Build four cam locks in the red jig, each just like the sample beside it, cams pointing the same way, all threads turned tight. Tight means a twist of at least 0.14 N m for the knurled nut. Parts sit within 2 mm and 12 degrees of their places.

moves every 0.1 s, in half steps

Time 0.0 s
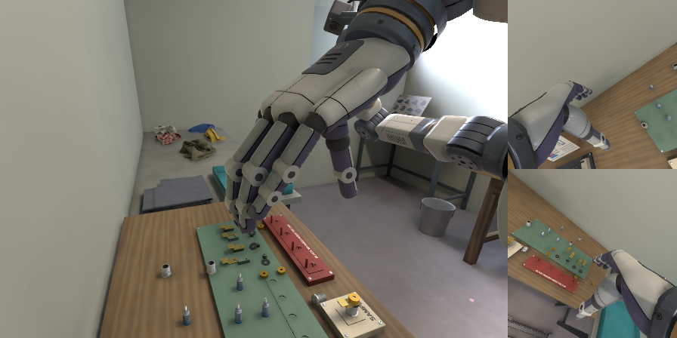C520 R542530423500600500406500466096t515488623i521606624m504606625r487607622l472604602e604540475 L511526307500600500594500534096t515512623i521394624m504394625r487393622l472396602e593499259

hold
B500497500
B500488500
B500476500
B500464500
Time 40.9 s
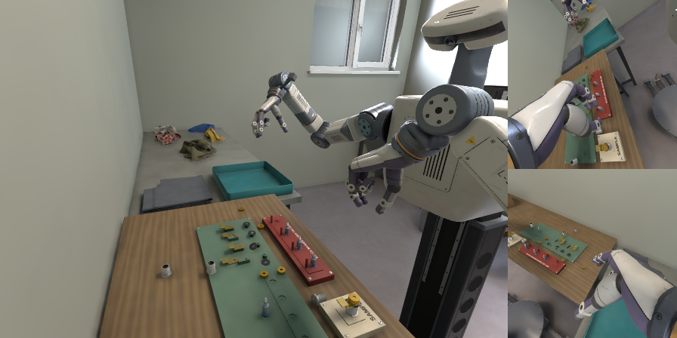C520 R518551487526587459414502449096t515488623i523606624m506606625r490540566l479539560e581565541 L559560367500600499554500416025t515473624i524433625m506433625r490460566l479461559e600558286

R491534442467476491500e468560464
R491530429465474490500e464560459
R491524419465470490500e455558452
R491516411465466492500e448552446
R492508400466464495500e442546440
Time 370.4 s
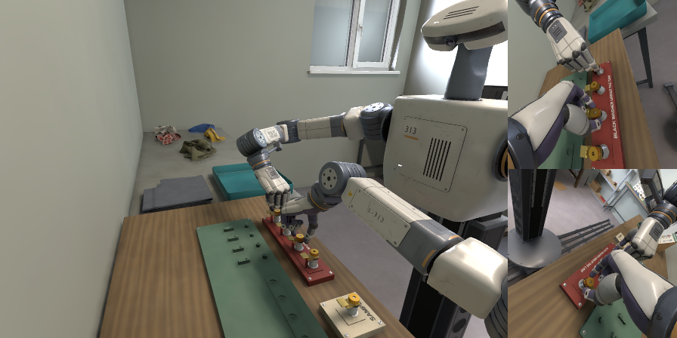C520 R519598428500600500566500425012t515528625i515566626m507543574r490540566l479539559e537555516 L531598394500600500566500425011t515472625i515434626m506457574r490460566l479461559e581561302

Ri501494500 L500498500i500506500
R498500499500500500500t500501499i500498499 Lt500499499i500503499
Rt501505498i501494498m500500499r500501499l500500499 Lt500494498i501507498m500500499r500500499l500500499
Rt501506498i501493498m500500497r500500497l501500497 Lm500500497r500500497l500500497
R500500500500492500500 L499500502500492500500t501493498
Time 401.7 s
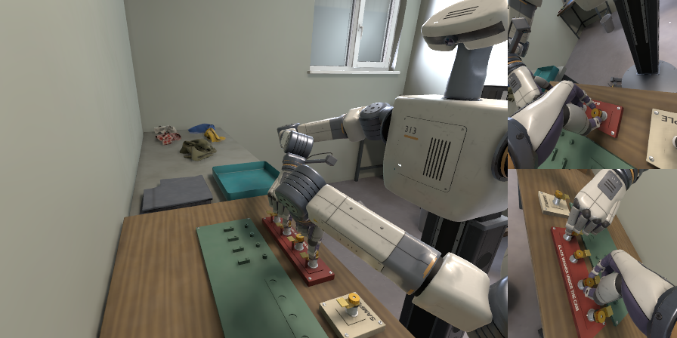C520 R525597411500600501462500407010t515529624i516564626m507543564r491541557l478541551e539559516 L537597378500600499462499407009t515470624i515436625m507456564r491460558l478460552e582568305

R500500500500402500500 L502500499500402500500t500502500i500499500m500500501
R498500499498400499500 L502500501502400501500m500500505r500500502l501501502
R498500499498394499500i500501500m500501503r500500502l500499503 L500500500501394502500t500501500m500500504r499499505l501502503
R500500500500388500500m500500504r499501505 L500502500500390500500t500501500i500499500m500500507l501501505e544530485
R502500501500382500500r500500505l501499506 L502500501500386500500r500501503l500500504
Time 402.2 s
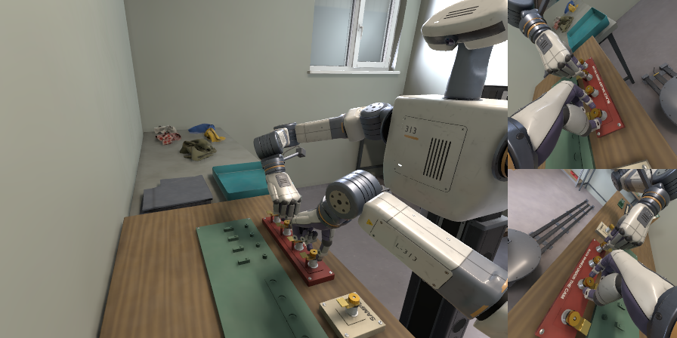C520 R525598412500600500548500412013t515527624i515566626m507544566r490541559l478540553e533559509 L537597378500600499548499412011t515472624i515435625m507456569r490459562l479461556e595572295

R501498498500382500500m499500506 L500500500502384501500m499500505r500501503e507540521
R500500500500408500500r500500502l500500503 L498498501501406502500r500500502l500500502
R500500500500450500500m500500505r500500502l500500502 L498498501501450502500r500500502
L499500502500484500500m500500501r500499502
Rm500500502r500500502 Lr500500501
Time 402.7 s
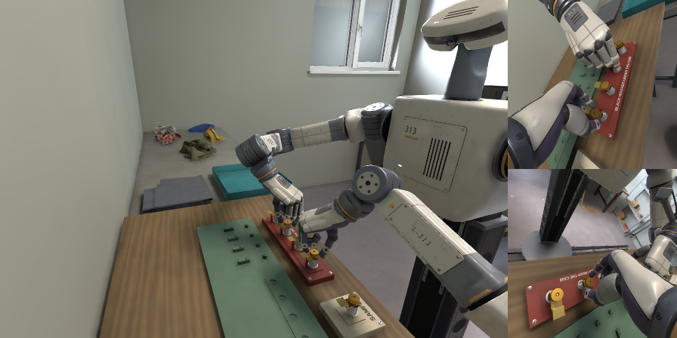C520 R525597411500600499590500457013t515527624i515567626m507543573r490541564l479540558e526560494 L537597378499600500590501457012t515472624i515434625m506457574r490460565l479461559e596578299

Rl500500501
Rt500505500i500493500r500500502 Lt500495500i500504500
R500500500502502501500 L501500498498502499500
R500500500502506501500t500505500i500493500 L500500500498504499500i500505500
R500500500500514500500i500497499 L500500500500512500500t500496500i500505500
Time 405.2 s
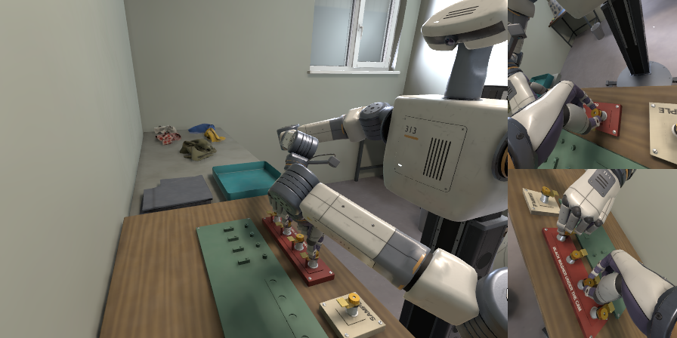C520 R525597411500600500445500417007t515531624i516560625m507545562r490543556l478542551e539561515 L537597378500600500445500417006t515467624i515438626m506455562r490458556l478458551e579568308

hold
Lt499492498r500499500
hold
hold
hold
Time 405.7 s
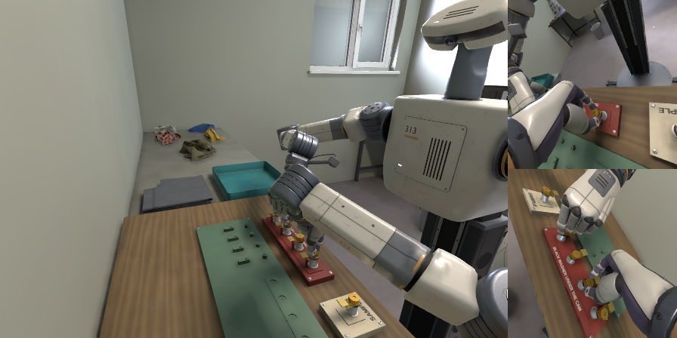C520 R525597411500600500445500417007t515531624i516560625m507545562r490543556l478542551e539561515 L537597378500600500445500417006t515468624i515438626m506455562r490457556l478458551e579568308

R502500501500498500500i501492498 L500500500500498500500t499493498i501507498
R502500501500490500500t501504499i501497499 L500500500500490500500t500497499i501503499
R502500501502460501500t500499500i500501500e501478513 L500500500500460500500t500501500i500499500
R500500500502426499500t500497500i500502500 L500500500500426500500t500503500i499497500
R498500499501406498500t500495500i499503500 L500500500500406500500t500504500i499496500
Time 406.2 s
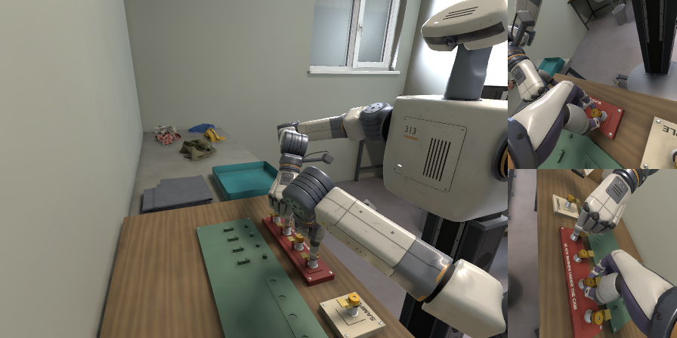C520 R526598412500600501476501403010t515529624i516563626m507545562r490543556l478542551e538558516 L537597378500600499476499403009t514470624i515436626m506455562r490457556l478458551e583569304

R498498499498400499500 L500500500499400502500
R498498499498398499500t500498500 L500500500499398502500m500500502r500501502l500501501
R500500500500392500500 L502500501502392501500m500501505r500502503l500502504
R500500500500386500500 L502500501502388501500m500503506r500503504l501503504
R501498498498384499500 L502500501502386501500m500501507r500501506l501501505e518524501
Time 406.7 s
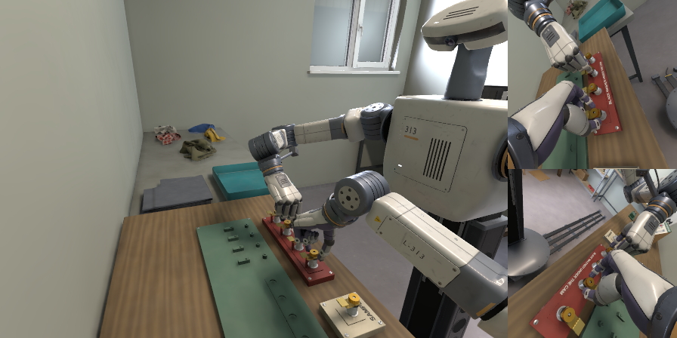C520 R525597412500600500563500422014t515526624i515565626m507545562r490543556l478542551e532559507 L537597378500600499563499422012t514472624i515433626m507457568r490460560l478461554e596572295

R501500498500388500500t500501500i500501500m500500503r500499502l500500502 L499498502501388502500m500500504r500500504
R500500500500422500500m500500504r500497503l500499503 L498498501501422502500m500500503r500500502l500500502
Rm500497506r500498506 Lm500500502r500500502l500500502
Rm500499507r500499504l501498505 Lm500500502r500500502
Rm500500503l500499503 Lm500500502r500500502l501500502
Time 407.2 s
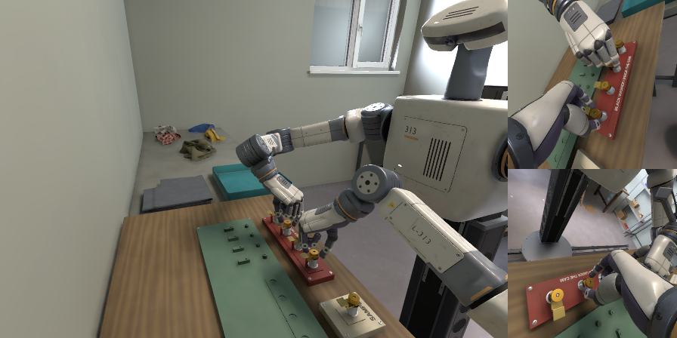C520 R525597411500600500590500457012t515527624i515566626m507543570r490540562l478540556e526560495 L537597378499600500590501457012t514472624i515433626m507457572r490459564l478461558e595576298

Rm500500502r500500502l500500503 Lm500499502r500500502
Rt500505500i501493500m500500504r500500504l501499503 Lt501495500i501507500
R500500500500502500500l501499503 L500500500500502500500
R500500500500508500500t500505500i501493500 L500500500500508500500i501507500
R500500500500516500500t500501500i500496499 L500500500501516498500t500499500i500503499
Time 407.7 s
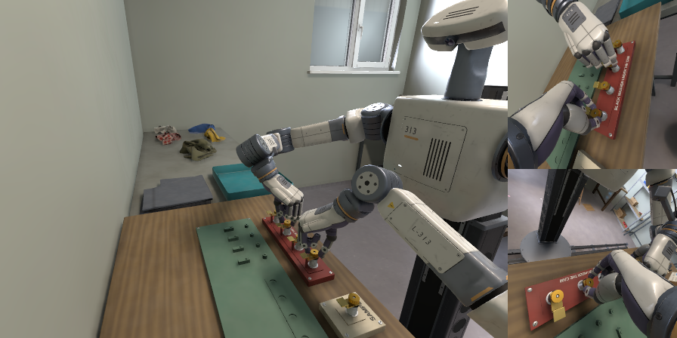C520 R525597411500600500589500453007t515530625i516561627m507543574r490540566l479539560e526560495 L537597378499600499589500453007t515469625i515438626m507457574r490459566l479461559e595576297

R500502500500538500500t501506498i501493497m500500499r500500499l500500499 L500502500501538498500t500495499i501507498r500500499
R500502500500572500500t501509497i501490496m500500497r500500497l501500497e527492559 L500502500500572500500t501491497i502510496m500500497r500500497l500500497
R499500502500602500500t501510497i501491497 L500500500500600500500l501500497
R499500502500614500500m500500497r500500497l501501497 L500500500500612500500t500491497i501510497m500500497r500500497
R499500502498614499500m500500497r500500497l501500497 L500500500500614500500m500500497r500500497l501499498
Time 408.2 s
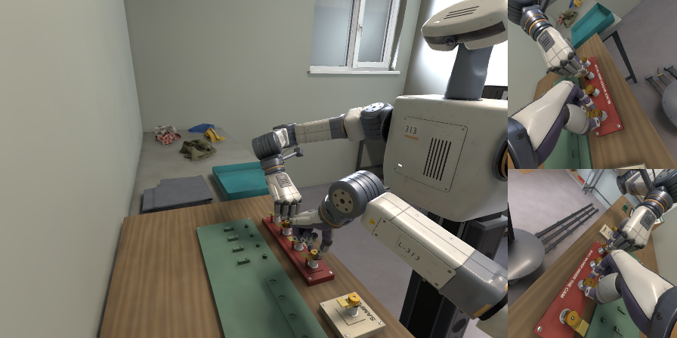C520 R525598411500600501535501406006t514531624i516560626m507544571r490540562l479539556e533559509 L537597378500600499536499407005t515468624i515439625m507456571r490459563l479461556e595571295

R499500502498608501500t502508498m500500497 L500498500500610500500t500491498m500500497l500500498
R500500500499604502500m500500497r500500497l500500498e526504532 L500498500501606498500m500500497r500500497l500500498
R500500500500602500500 L500500500501602498500m500500497l500500498
R500500500498600499500m500500497r500501497l500500498 L500500500500600500500m500500497r500499497l500499498
R500498500498572501500 L500500500500570500500
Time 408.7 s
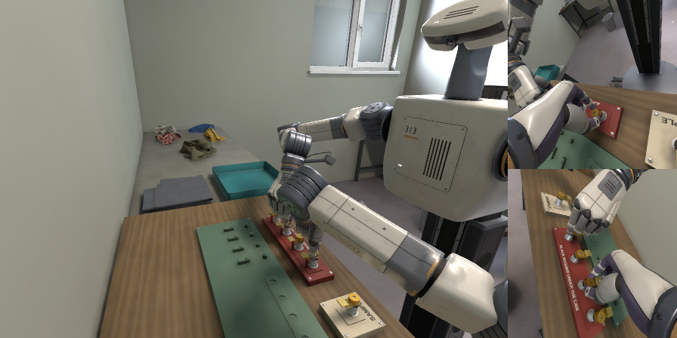C520 R525597411501600500451500413006t515531624i516560626m507544566r490541558l479539553e539560516 L537597378500600500451500413005t515468624i515439626m507456566r490459559l479460553e581567305

R500500500499534502500m500500497l500501498 L500500500500532500500m500500497r500499498l500499498
hold
Rm500501498r499501499 Lm500499498r500499498
hold
R500500500500500500500r500501499l500501499
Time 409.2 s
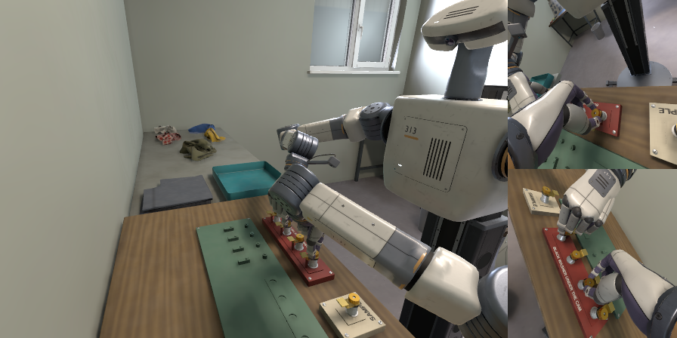C520 R525597411500600500445500417006t515531624i516560626m507545563r490542557l479540552e538561515 L537597378500600500445500416006t515468624i515439626m507455563r490458556l478459551e578567307

hold
hold
R500500500500498500500t501507498i501492498r500501500 Lt500492498i501508498r499499500l500499500
R500500500500490500500t500503499i500497499 L500500500500490500500t500497499i501504499r500499500
R502500501502458501500t500499500i500501500r500499500 L500500500500458500500t500501500i500499500r500501500l500501500
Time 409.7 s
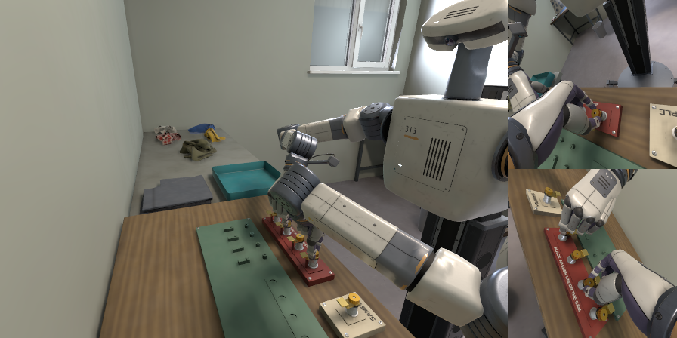C520 R525597411500600500450500414007t515531624i515561626m507545563r490543556l478541551e538561515 L537597378500600500450500414007t515469624i516439626m507455563r490457556l478458551e579567307

R502500501502424499500t500497500i500503500r500499500 L500500500500424500500t500503500i500497500r500501500l500501500
R500500500501404498500t500496500i500504500 L500500500500404500500t500504500i499496500
R498500499498398499500 L500500500499398502500
R498500499498396499500t500499500 L500500500501398502500i499497500m500500502r500500502l501500502
R500500500500390500500t500501500m500500501l500500501 L502500501502392501500i500499500m500502504r500500504l501500503e551524475
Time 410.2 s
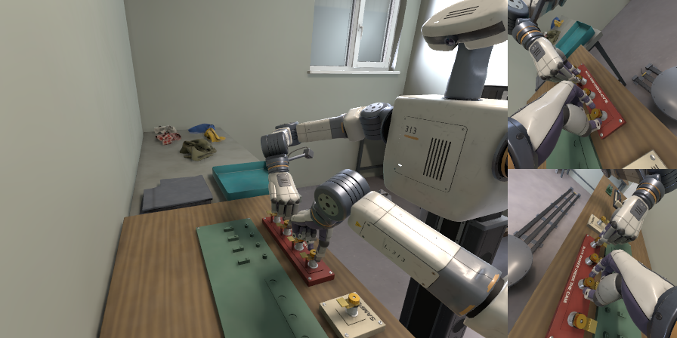C520 R525598412500600501530501405013t515527624i515565626m507545563r490542556l478541551e536558513 L537597378499600499530499405013t515473624i515434626m507455564r490458557l478459552e592570296

R501500498500386500500t500501500i500501500m500499504r500499502l500500503 L502500501502388501500m499501507r500501503l501501503e538540496
R501500498500384500500m500499503r500499506l500499503 L500500500502384501500t500499500m499500504r500501506l500501505
R500500500500390500500m499499507r500500505l501498506 L498500499501390502500m500500503
R500500500501426498500r500500503 L498500501502426501500m500500502r500500504l500501504
R499500502501468498500r500500502l500500503 L499498502500468500500m500500502r500500502l500500502
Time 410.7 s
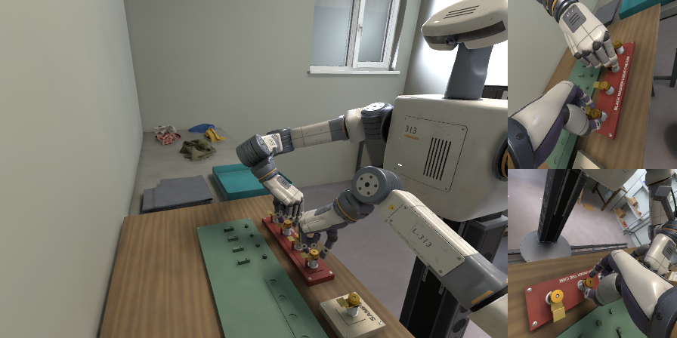C520 R525597411500600500590500456012t515528624i515567626m506543571r491541562l479539557e527561495 L537597378499600501590501456012t515472624i515434626m507457570r490459564l478461558e596578298

R499500502500494500500m500500502r500500502l500500502 Lm500500502r500500502l501500501
Rm500500502l500500502 L500500500m500500502l501500501
Rm500500502r500500502 Lm500500502
Rm500500502r499500502 Lm500500502
Lm500500502
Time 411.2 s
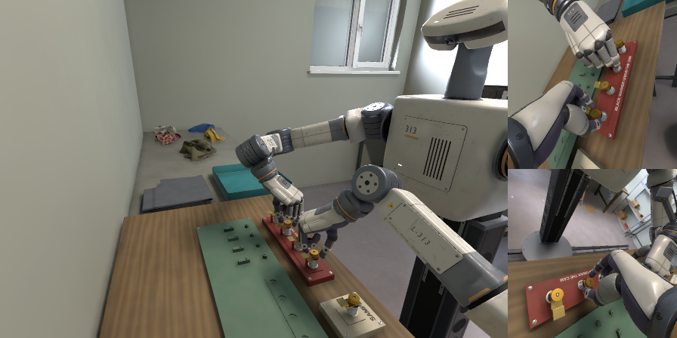C520 R525597411500600500590500457012t515528624i515567626m506543573r490541565l478539559e526561494 L537597378500600500590500457012t515472624i515434626m507457573r490459566l479461560e595578299

Rm500501501r500499502
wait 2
R498500499500502500500t500504500i500494499 L500500500500502500500t500495500i501507500
R498500499500504500500 L500500500500506500500
R500500500500512500500t500504500i500494500 L500500500500512500500t500495500i501507500
R500500500500526500500t500499500i500501500e507494521 L500500500500526500500t500498500i500504499
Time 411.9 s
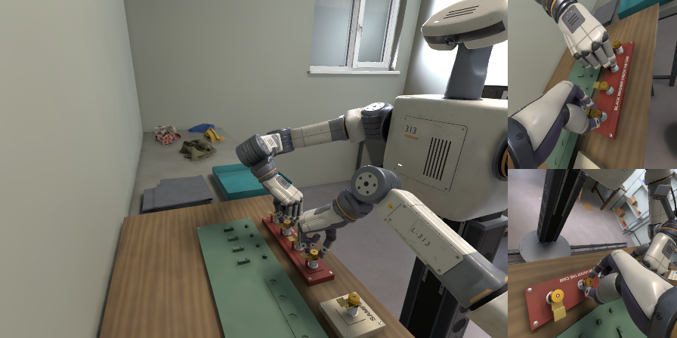C520 R525597411500600500588500452007t515531624i515562626m506544574r490540566l478539559e527561495 L537597378500600500588500452007t515469625i516438627m507457574r490459566l479461560e596577298

R500502500500560500500t500503499i500496499m500500499r500501499 L502502501498558499500t501494498i501508497m500500499r500500499l500500499
R500502500500592500500t501508498i501492497m500500497r500500497l501500497 L502502501498592499500t501491497i502510496m500500497r500500497l500500497
R499502502500610500500 L500500500501610498500l501500497
R499500502500614500500m500500497r500500497 L498500499502614499500i501509497m500500497r500500497e470482510
R500500500500612500500m500500497r500500497l501500498 L498500499502612499500m500500497r500500497l501499497
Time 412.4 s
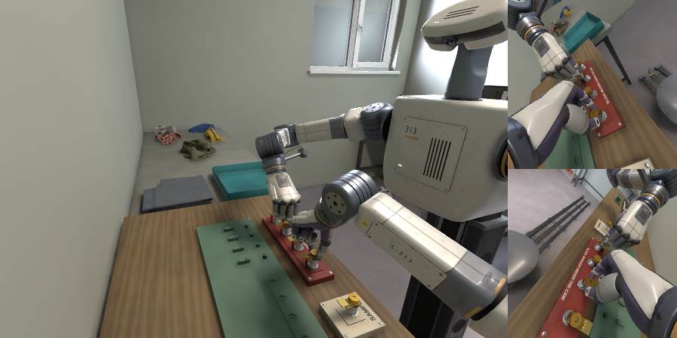C520 R525598411500600501524501403006t515532624i515561625m506544571r490540563l479539557e535559511 L537597378500600499525499403005t516469624i516439625m507457571r490460563l479461557e593572296

R500500500498606501500m500500497r500500497l501500498 L500498500500606500500m500500497
R500500500498602501500m500500497r500500497l500500498e523512523 L500498500500602500500t500492498m500500497r500500497l500500498
R502500501498602499500m500500497r500500497l500500498 L500500500500602500500m500500497r500500497l500500498
R500500500498584499500 L500500500500584500500
R498498499499546502500m500500497r500501497l500501498 L500498500500546500500m500500497r500499497l500499498
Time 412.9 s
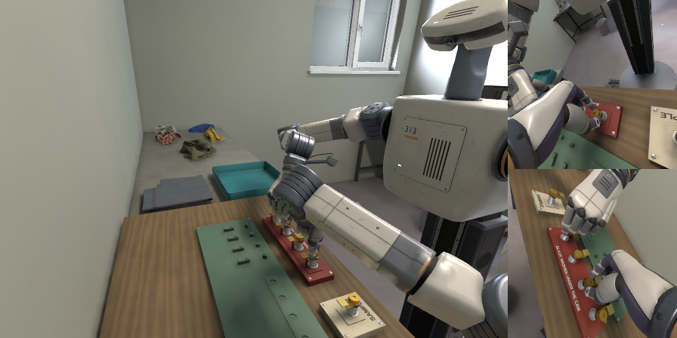C520 R525598411500600499447500415006t515531624i515561625m506544566r491540559l479539553e539561515 L537597378500600500447499415006t516469624i515439625m507456566r491460558l479460553e580568307

R499498498499516502500
R501500498m500500497 L500500500500502500500
R500500500500500500500t501508498m500501498r499501499l500501499 Lm500499498r499499499l500499499
R500500500
hold
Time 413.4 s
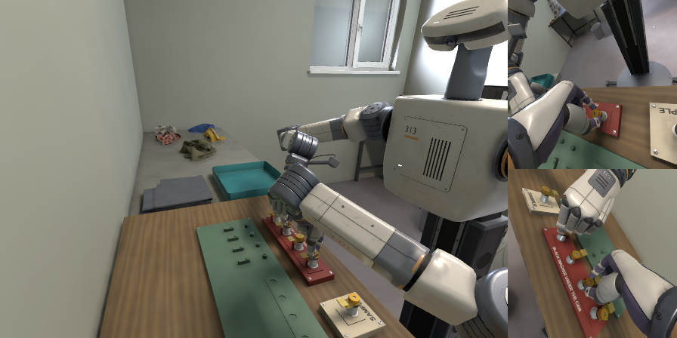C520 R525598411500600500445499417007t515531624i515561625m507545563r490541557l478541552e539562514 L537597378500600500445500417006t516469624i515439625m507455563r490458556l478459551e578568308

Rt501506499i501494499r500501499l500501499 Lt499493498i501507498r500499499
R500500500500498500500t500502500i500498500r500501500l500500499 L500500500500498500500t500497499i501503499r500499500
R502500501500492500500t500499500i500501500r500499500l500499500 L500500500500492500500t500501500i500499500r500501500
R502502501502462499500t500498500i500503500r500499501l500499501e502482515 L500500500500462500500t500503500i499497500r500501500
R502502501502426499500 L498500499500426500500t500504500i499497500
R498500499500404500500 L501500498500404500500t500503500
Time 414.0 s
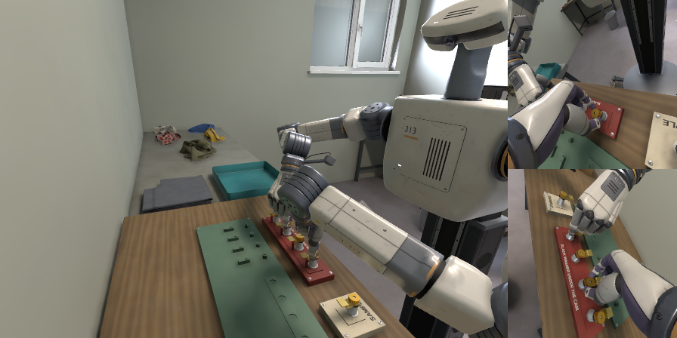C520 R525598411500600501468501405010t514529624i515564625m507545563r490541557l478541552e539559516 L537597378500600499468499405011t515472624i515437625m507455563r490459556l478459551e583570304

R498498499498400499500t500499500 L501500498501400502500t500501500i500498500m500501504r500501502l500501503
R498500499498396499500 L500500500501396502500r500501506
R500500500500392500500m500500502r500500501l501500501 L500500500500392500500i500499500m500502505r500501505l501502504
R500500500500386500500 L502500501500388500500m499500506l501501504
R501498498500382500500m500499505r500500503l500500502 L502500501502386501500r500500502l500500503
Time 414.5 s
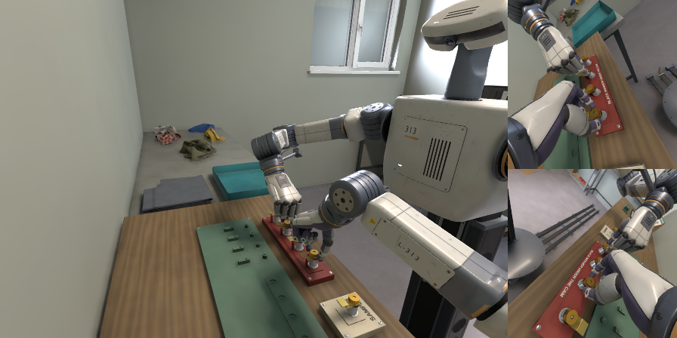C520 R525598411500600500555501416011t514529624i516565625m507545564r490541558l478541552e532560507 L537597378500600498555499417012t515473624i515434626m507457569r490460562l479461556e595572295

R501498498500388500500t501499500i500501500m500500504r500500504e456504413 L499500502502390501500m500499504r500500502l500500503
R502500501501422498500m500500502 L498498501502422501500m500500502r500500502
Rm500500502l500500502 L498498501501464502500m500500502r500500502
Rm500500502r500500502 Lm500500502r500500502l500500501
R500500500r500500502 Lr500500502
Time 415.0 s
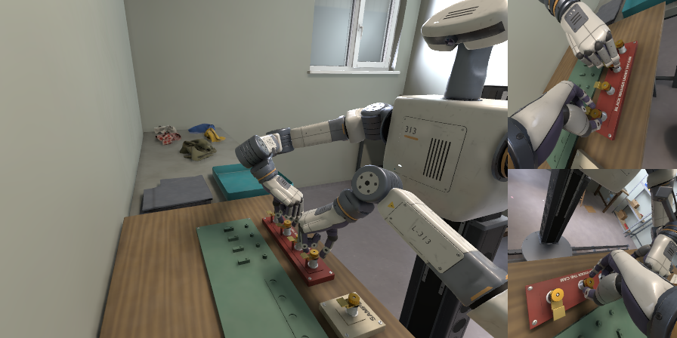C520 R525598411501600500590499457012t515528624i516566625m507544569r490541562l478541555e526560494 L537597378499600500590501457012t515473624i515434626m506457573r490460565l478461559e595576297

Rm500500502r500500502l500500502
Rt500505500i500495500m500499505r500500503l501498504 Lt499495500i500506500
R500500500500502500500 L499500498498504499500
R500500500499508502500i500495500l501499502 L500500500498508499500t500495500i501506500
R500500500500516500500t500501500i500498500 L500500500500516500500t500499500i500502500
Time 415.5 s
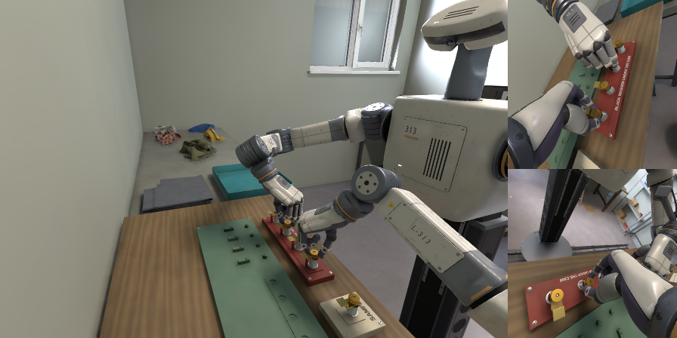C520 R525598411500600500589500455007t515531625i515563626m507544574r490541566l479539559e526560495 L537597378499600499589500455007t515469625i515438626m507457574r490460566l478461559e595576297

R500500500500538500500t500505498i500494498m500500499r500500499 L500500500501538498500t501495499i501506498m500500499r500500499
R500500500500572500500t501509497i501491497m500500497r500500497l501500497 L501500498501574498500t501491497i502510496m500500497r500500497l501500497
R499500502500602500500 L501500498500600500500
R499500502500614500500m500500497r500500497e546482583 L500500500500612500500t500491497i502510497m500500497r500500497e481480501
R500500500499614502500i501491497m500500497r500500497l501500497 L500500500500614500500m500500497r500500497l501500498
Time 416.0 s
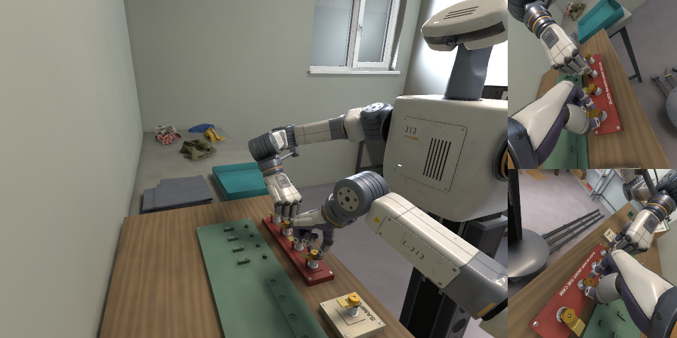C520 R525598411500600501544501410006t515532624i515562625m507544571r490540563l479539557e533559509 L537597378500600499545499411005t516468624i516439625m507457571r490460563l479461556e595571295

R500500500498608501500m500500497 L500498500501610498500m500500497l501500498
R500500500498604501500m500500497r500500497e530506535 L500498500501606498500m500500497r500500497l500500498
R502500501498600499500i501492498m500500497r500500497l500500498 L500498500500602500500
R500498500500598500500 L500498500500598500500t500492498m500500497r500499497l500500498
R498498499498572501500m500500497r500501497l500501498 L500500500500570500500
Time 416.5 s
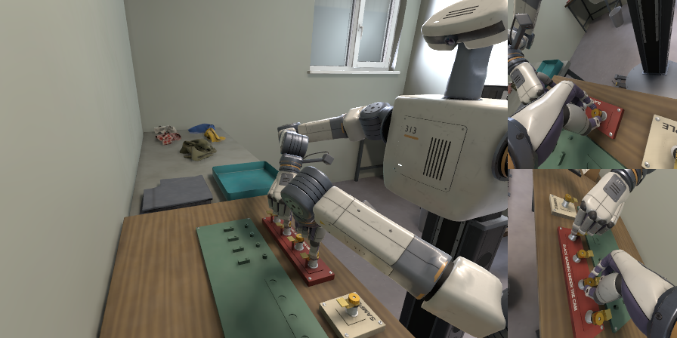C520 R525598411500600501458501409006t515532624i515562625m507544567r490540559l479539553e539560516 L537597378500600499457499410005t516468624i516439626m507456567r490460559l479460554e581567305

R498498499498534501500 L500498500500532500500i501510497m500500497l500499498
Rm500500497l500501499
Lm500499498r499499499
Rm500501498r499501499l500501499
Lm500499499r500499499l500499499
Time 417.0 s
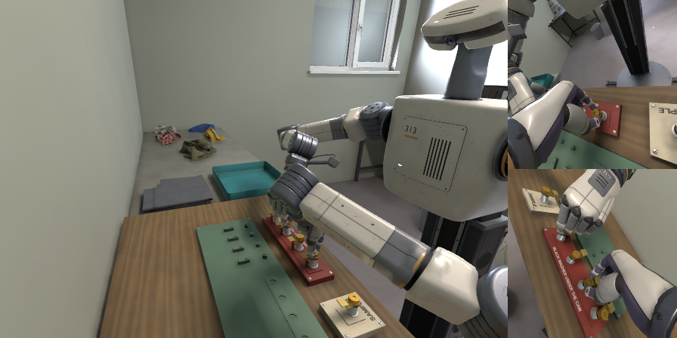C520 R525598411500600499445499417006t515532624i515561625m507545563r490542556l479541551e539561515 L537597378500600499445499417006t515469624i516439625m507455563r490459557l478459552e578567308

Rt501505499i501495499r500501500 L500500500t500495499i501505499
R501500498502498501500t500501500i500499500m500499501r501499500l500499501 L500500500500496500500t500499500i500501500m500501500r500501500l500501500
R502502499502478501500t500498500i500502500 L500500500500478500500t500502500i500498500m500501501r500501501l500501501
R502502501502442499500t500497500i500503500 L498500499500444500500t500504500i499496500
R499500502501412498500 L500500500500414500500
R498498499498402499500t500499500 L501500498500400500500t500501500i500498500
